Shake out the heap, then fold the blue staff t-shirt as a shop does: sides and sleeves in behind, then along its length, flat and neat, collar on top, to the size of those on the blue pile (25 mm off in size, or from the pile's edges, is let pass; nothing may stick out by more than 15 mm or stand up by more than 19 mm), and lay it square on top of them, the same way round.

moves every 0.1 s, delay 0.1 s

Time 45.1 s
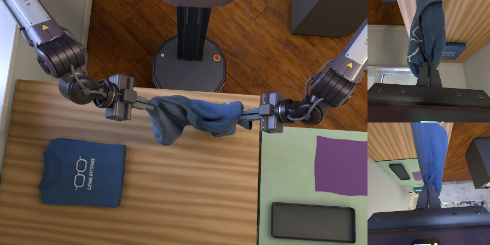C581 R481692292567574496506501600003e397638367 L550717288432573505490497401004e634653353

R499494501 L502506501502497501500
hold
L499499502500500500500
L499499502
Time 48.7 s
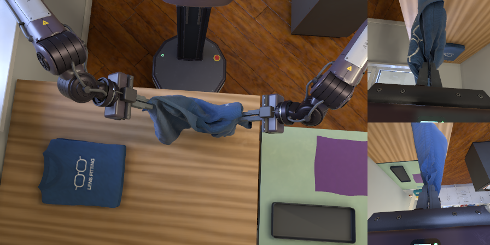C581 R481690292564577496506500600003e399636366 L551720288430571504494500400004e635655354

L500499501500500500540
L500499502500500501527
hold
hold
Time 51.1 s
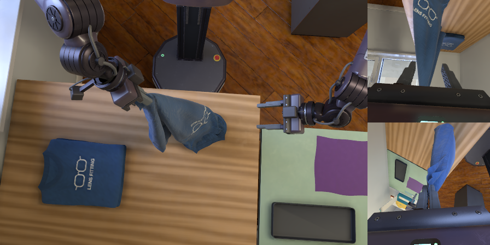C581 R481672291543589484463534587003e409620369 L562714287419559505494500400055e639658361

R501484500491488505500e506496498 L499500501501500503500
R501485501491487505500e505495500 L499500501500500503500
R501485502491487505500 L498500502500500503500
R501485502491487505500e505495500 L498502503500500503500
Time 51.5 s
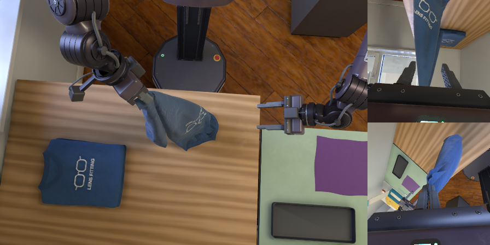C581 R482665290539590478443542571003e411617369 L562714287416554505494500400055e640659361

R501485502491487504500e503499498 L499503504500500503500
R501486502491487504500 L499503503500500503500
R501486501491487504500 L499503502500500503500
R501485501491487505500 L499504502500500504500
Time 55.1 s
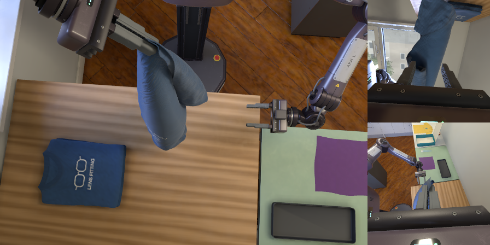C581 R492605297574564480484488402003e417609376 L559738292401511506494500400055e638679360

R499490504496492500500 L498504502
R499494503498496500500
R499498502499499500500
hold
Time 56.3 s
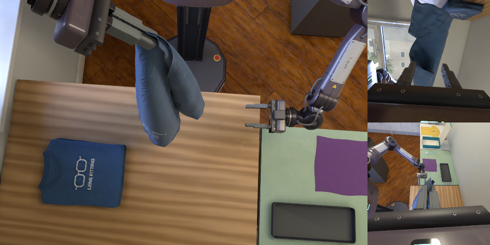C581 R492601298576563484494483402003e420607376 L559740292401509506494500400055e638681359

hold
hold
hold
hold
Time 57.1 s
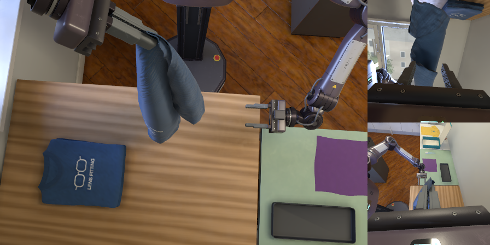C581 R492601298576563484494483402003e420607376 L559740292401509506494500400055e638681359

hold
hold
hold
hold
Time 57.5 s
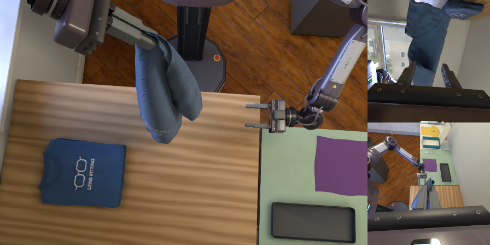C581 R492601298576563484494483402003e420607376 L559740292401509506494500400055e638681359

hold
hold
hold
hold
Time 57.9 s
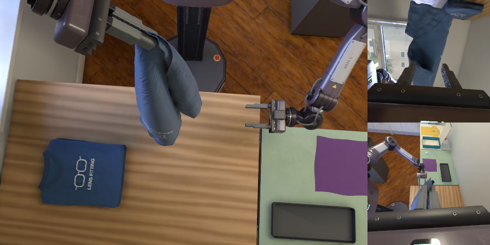C581 R492601298576563484494483402003e420607376 L559740292401509506494500400055e638681359

hold
hold
hold
hold
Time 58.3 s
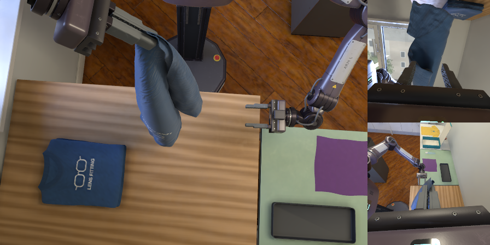C581 R492601298576563484494483402003e420607376 L559740292401509506494500400055e638681359

hold
hold
hold
hold
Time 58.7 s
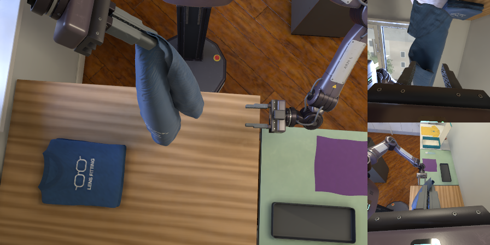C581 R492601298576563484494483402003e420607376 L559740292401509506494500400055e638681359

hold
hold
hold
hold
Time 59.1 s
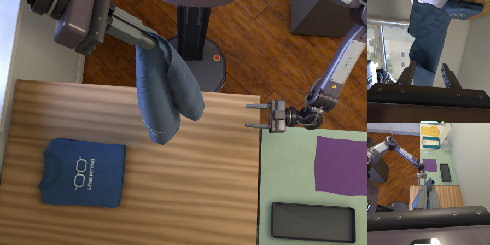C581 R492601298576563484494483402003e420607376 L559740292401509506494500400055e638681359

hold
hold
hold
hold
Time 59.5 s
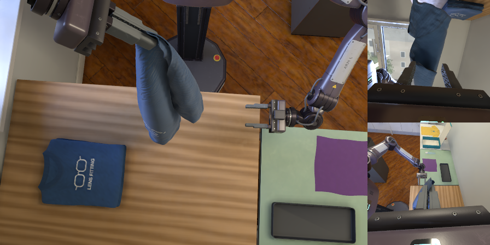C581 R492601298576563484494483402003e420607376 L559740292401509506494500400055e638681359

hold
hold
hold
hold
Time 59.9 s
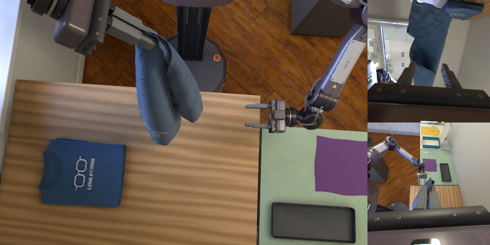C581 R492601298576563484494483402003e420607376 L559740292401509506494500400055e638681359

hold
hold
hold
hold
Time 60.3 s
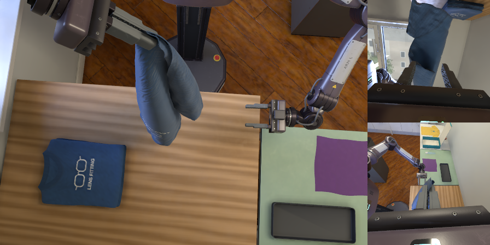C581 R492601298576563484494483402003e420607376 L559740292401509506494500400055e638681359

hold
hold
hold
hold
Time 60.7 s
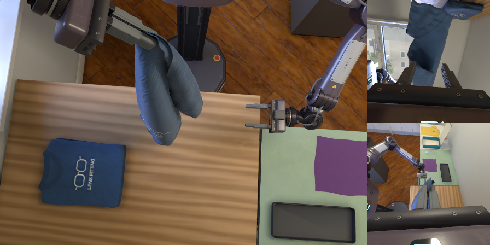C581 R492601298576563484494483402003e420607376 L559740292401509506494500400055e638681359

hold
hold
L495498498501502503485
L490498495501504506500
L484498492501506508500
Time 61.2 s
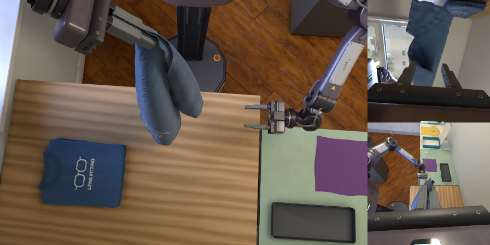C581 R492601298576563484494483402003e420607376 L558740292401507507493501400055e637683358

L479496490502507510500
L477496491502508512500
L477496493502508512500
L476496495502507512500
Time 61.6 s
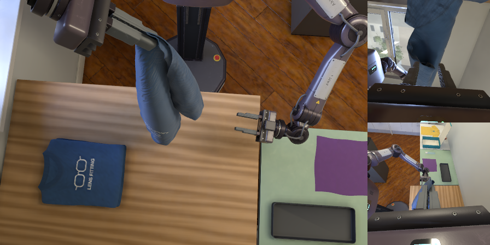C581 R492601298576564484494483402003e420607376 L549739287402490520480501402040e628693350

L476495497502507512500
L476494499503507512500
L475492500504507512500
L474489500505507511500
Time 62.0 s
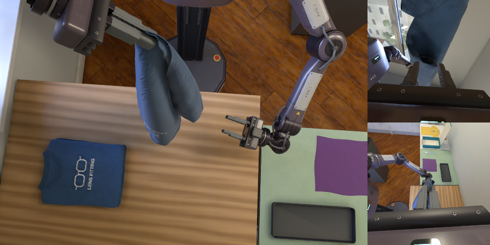C581 R492601298576563484494483402003e420607376 L538736285409471529469500405040e615704343

L474485500505507511500
L473482501505507512500
L474481502504507511500
L478483503503506509500
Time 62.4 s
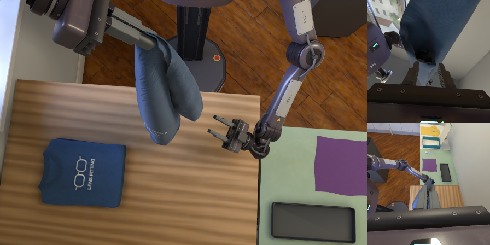C581 R492601298576563484494483402003e420607376 L528731284418455535460501408040e602711339

L484487503503504507500
L492493502
L499497502
hold
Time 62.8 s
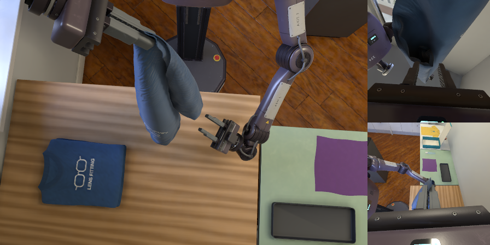C581 R491601298576563484494483402003e420607376 L520726285426445538454501411040e594714338

hold
hold
hold
hold
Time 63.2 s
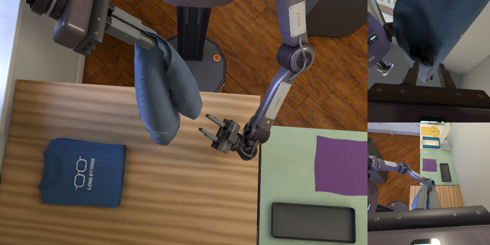C581 R491601298576563484494483402003e420607376 L521726285426445538454500411040e595714338

hold
hold
hold
hold
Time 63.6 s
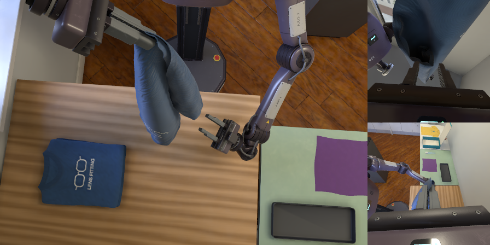C581 R491601298576563484494483402003e420607376 L520726285426445538454501411040e595714338

hold
hold
hold
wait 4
L496497502500501502500
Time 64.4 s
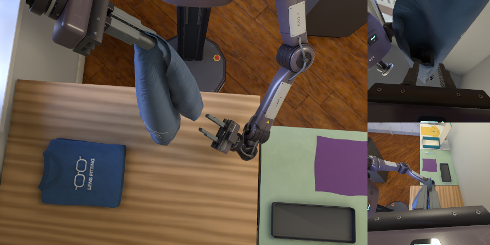C581 R491601298576563484494483402003e420607376 L521726285426445538454500411040e595714338

L492495503501502503500
L487493505503503504500
L484491506504503506500
L483489506503504507500
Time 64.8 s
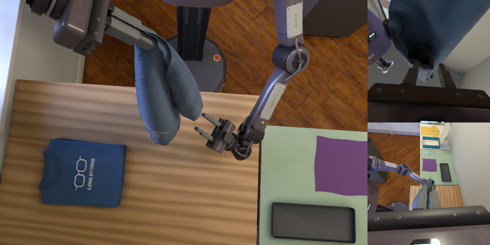C581 R491601298576563484494483402003e420607376 L516724285430440539451501413040e591715337

L484489506503504506500
L485488507503503506500
L487488508503503506500
L487487507502503504500
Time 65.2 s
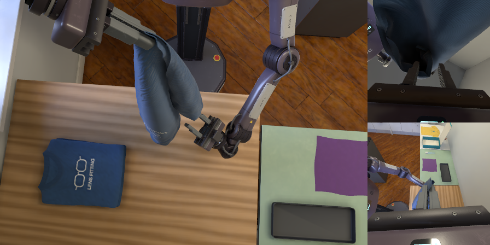C581 R491601298576563484494483402003e420607376 L509719288438432539446500416040e585717337

L487487508501501502500
L488486509
L490486509
L490485509
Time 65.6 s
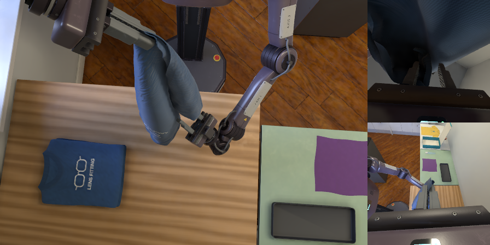C581 R491601298576563484494483402003e420607376 L503714290441429539445499416040e583719338

L491485510
L493487508
L496490506
L498494504
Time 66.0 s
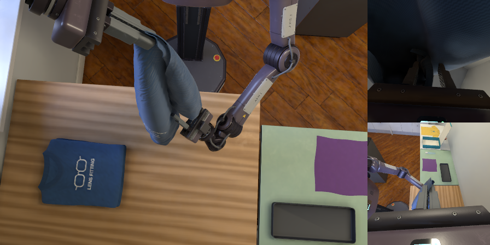C581 R491601298576563484494483402003e420607376 L499708293441429539445499416040e586719340

hold
hold
hold
hold
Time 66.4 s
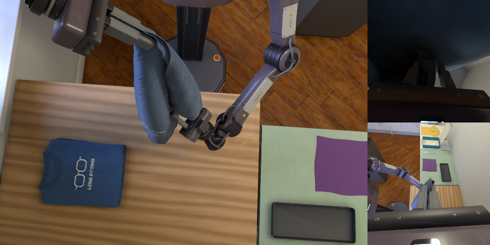C581 R491601298576563484494483402003e420607376 L498707294441429539445499416040e586719340

L502499502
hold
hold
hold
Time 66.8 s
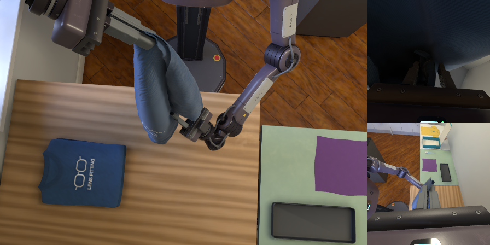C581 R491601298576563484494483402003e420607376 L498707294441429539445499416040e586719340

hold
hold
hold
hold
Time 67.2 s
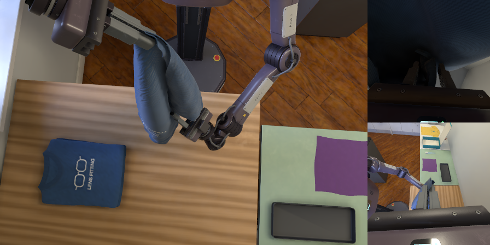C581 R491601298576563484494483402003e420607376 L498707294441429539445499416040e586719340

hold
hold
hold
L500498503
L498497504501501500500
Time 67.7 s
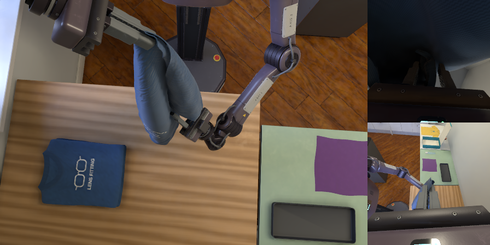C581 R491601298576563484494483402003e420607376 L498707294441430539445499416040e586719340

L498496504
L497496504500500500500
L498496504
L498497504
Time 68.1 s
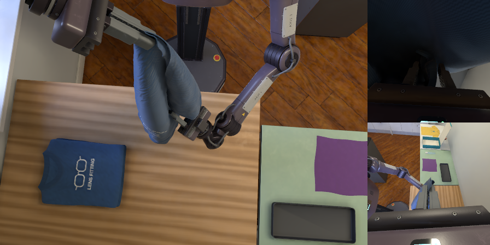C581 R491601298576563484494483402003e420607376 L497706295441429539445500417040e586720340

L499498503
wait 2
L501499501500500500490
L501499501500500500490
L501499502500500500490
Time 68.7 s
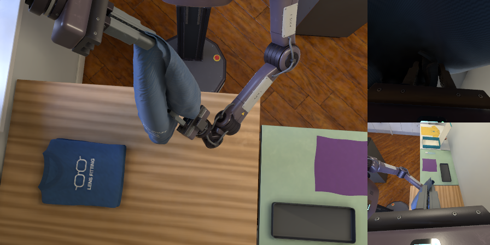C581 R491601298576563484494483402003e420607376 L496705296441429539445500417040e586720340

L501499502500500500490
L501499502500500500490
L501499501500500500490
L502499501500500500490
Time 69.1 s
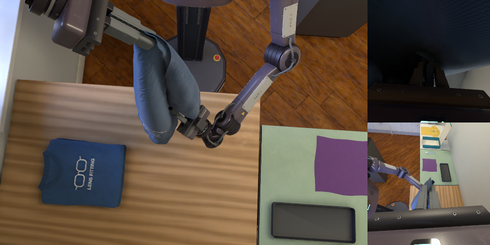C581 R491601298576563484494483402003e420607376 L496705296441429539445500417020e587720340

L501499502500500500491
L501499502500500500495
L501499502500500500495
hold
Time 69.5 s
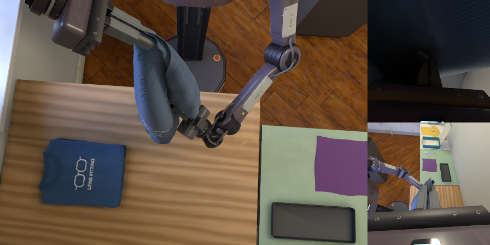C581 R491601298576563484494483402003e420607376 L496705296441429539445501417003e587720341

hold
hold
hold
hold
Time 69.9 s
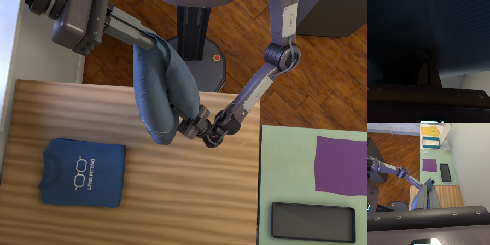C581 R491601298576563484494483402003e420607376 L496705296441429539445501417003e587720341

hold
hold
hold
hold
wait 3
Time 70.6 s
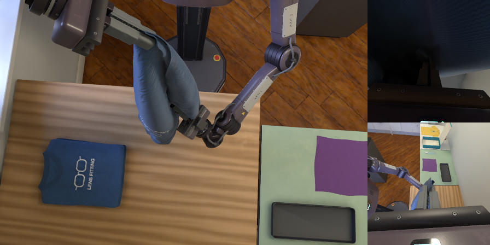C581 R491601298576563484494483402003e420607376 L496705296441429539445501417003e587720341

hold
hold
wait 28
L504499500498498502500
R500500502 L507498499495495503500
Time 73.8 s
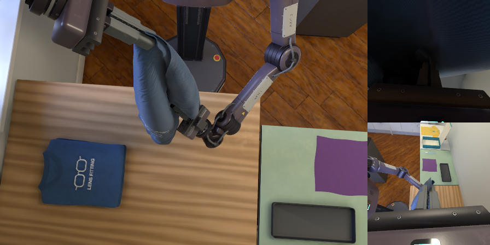C581 R491601298576563484494483402003e420607376 L496705296441429539445501417003e587720341

L511497498493492505500
R500500502 L514496497491489506500
R499500502 L514496497490488506500
R499500502 L514496496490488506500
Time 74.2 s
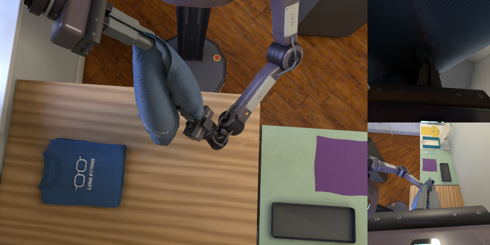C581 R491602298576563484494483402003e419608376 L500704294441429539455488411003e589720341

R499501502 L514495497490489507500
R498501501 L514494498490489507500
R498500501 L514494497491489507500
R498500502 L514494497491489507500
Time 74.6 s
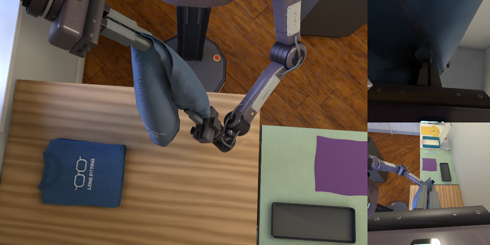C581 R490602298576563484494483402003e419608376 L507702292441429539476469408003e592720342

R498501502 L514494498490488506500
R498501502 L514493499490488506500
R498501502 L514493499491489507500
R498501502 L513493499491489507500e499503503
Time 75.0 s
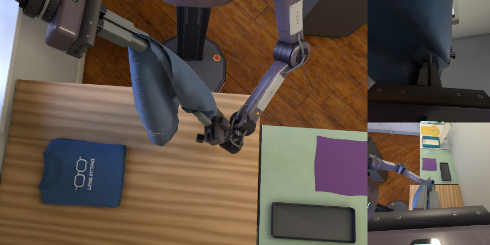C581 R488603298576563484493483402003e418608377 L513699291441430539496454411003e594720343

R498501502 L513492500490488507500e500502503
R498501502 L513492500490489506500e501501502
R498502502 L513492500491489506500e502501502
R498502502 L514492501491488507500e502501502
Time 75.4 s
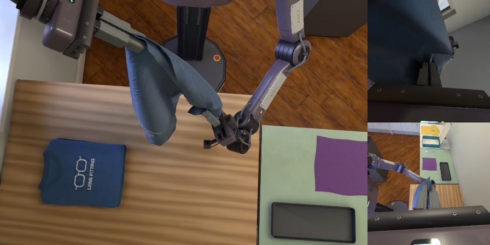C581 R487604298576563484494483402003e417609377 L518697290441430539514443419003e596721345

R497501502 L514491501490488507500e502500502
R497501502 L513490501490489507500e502500501
R497502502 L513489502491489506500e502501501
R496502501 L513489502491489506500e502501502
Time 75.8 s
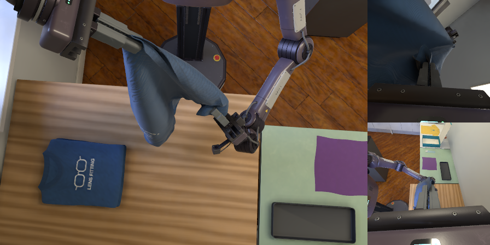C581 R486605298576563484494483402003e416609378 L524692290441429539536434435003e599721347

R496502502 L514488501490489507500
R497503502 L514487502490489507500
R497503502 L513487502490488507500
R496502502 L513487502491488507500
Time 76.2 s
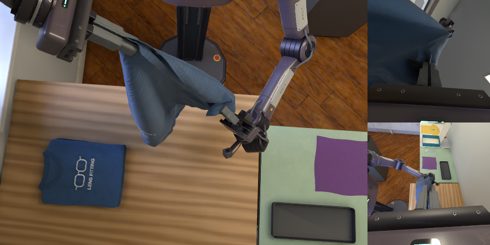C581 R484607298576563484494483402003e415610378 L530687290441430539553429453003e601721348

R496502502 L513486502491489506500
R496503502 L512485502490489506500
R496503502 L512484502490489507500
R496503502 L512485502491488507500
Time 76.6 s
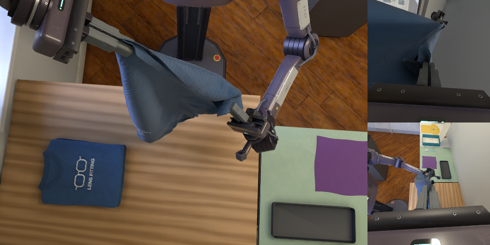C581 R482608298576563484494483402003e414611379 L536681290441430539566430474003e603720349

R496503502 L512485502491488506500
R496503502 L512484502490489506500
R496502502 L512483502490489507500
R495502501 L511484503490489507500
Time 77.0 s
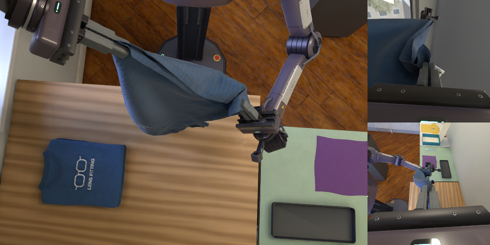C581 R480610298576563484494483402003e412612380 L540675290440430539575434494003e605720350

R495503502 L511484503491488506500
R495503502 L511483502491488506500
R496503502 L510483502490488505500
R496503502501499500500 L509483503490488504500
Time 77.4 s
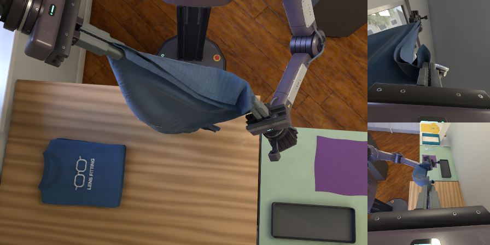C581 R477611298576563484494483402003e411612380 L546667290440430538580443521003e608718350

R496502502502499499500 L509483502491487503500
R496502502502500499500 L509483502492487502500
R495503502502500499500 L508482502491487501500
R495503503502500499500 L508482502491486501500
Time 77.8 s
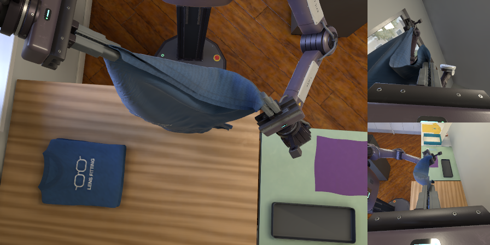C581 R476612298576563486494485401003e410613380 L549661291436432536576450541003e614712349

R495502502502500499500 L508481503491486501500
R495502502502500499500 L508481503491487501500
R495503502502499500500 L507480502491487501500
R495503502502499500500 L507480502491486501500
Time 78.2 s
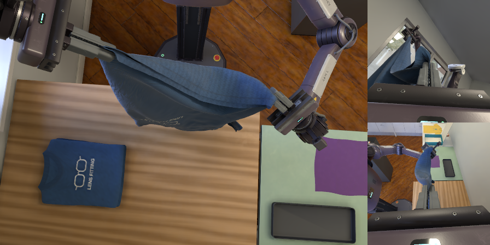C581 R473614298578562488494489401003e409614380 L553653291430436531566458563003e623702350

R495502502502500499500 L508479502491486501500
R494502502502500499500 L508478502492486501500
R494503502502500499500 L507478503492486501500
R494502502502500499500 L506478503491487501500
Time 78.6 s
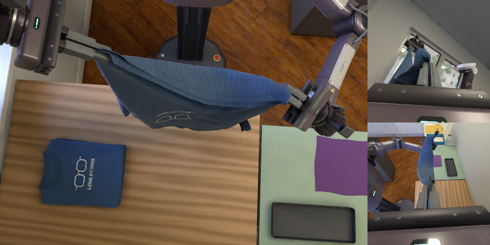C581 R471616298578562491494492400003e409614380 L557643291424439522548470582003e631692354

R494503502502500499500 L506477502491487501500e509481505
R494503502502500499500 L506477502491486501500e509481507
R494503502502500499500 L506476503491486501500e509482509
R494502502502500499500 L506476502491486501500
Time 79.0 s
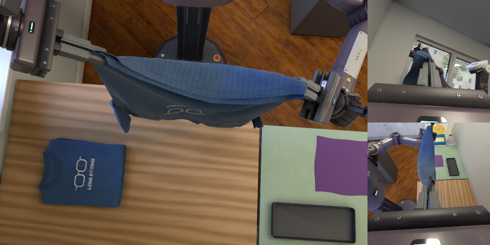C581 R468617298579561493494496400003e409615380 L559633291421440515530483594003e637683358

R494502503502500500500 L506475503491487501500
R494502502502499500500 L506476503492487502500
R495502502502499499500 L505480502493489501500
R496502502 L503486502495492500500
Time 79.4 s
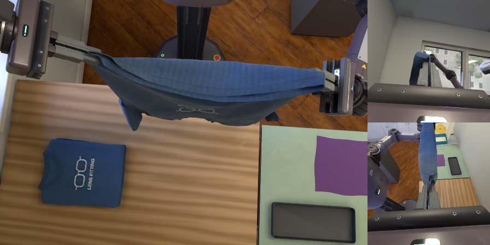C581 R466618298580560495495499400003e409614380 L562622292420440506511496599003e640677363

L501492502
hold
hold
L500499502
